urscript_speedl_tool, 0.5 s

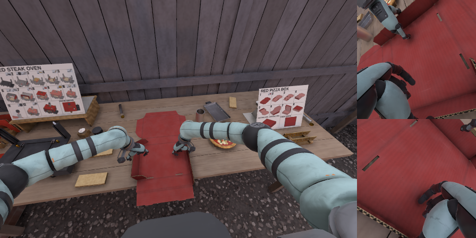R 30 674 392, 40 92 -2, -92 40 4, 41, tips 13 3 97, 13 76 98, 5 37 62. L -206 620 339, -27 96 -11, -81 -29 -50, 40, tips 13 -3 97, 13 -76 98, 5 -37 63. Base. Head -8 44. Camera 696, 0 71 71, 100 0 0

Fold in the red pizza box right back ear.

speedl(in_tool([0.000, 0.000, 0.000, 0.00, 0.00, 0.00]), a=5) # right
rq_move(124) # right
set_thumb([0.000, 0.000, 0.000]) # right
set_index([0.000, 0.000, 0.000]) # right
set_middle([0.000, 0.000, 0.000]) # right
speedl(in_tool([-0.039, -0.025, 0.074, -0.21, -0.07, 0.45]), a=5) # left
rq_move(127) # left
set_thumb([0.000, 0.000, 0.000]) # left
set_index([0.000, 0.000, 0.000]) # left
set_middle([0.000, 0.000, 0.000]) # left
set_base([0.000, 0.000, 0.000])
set_head([0.00, 0.00])
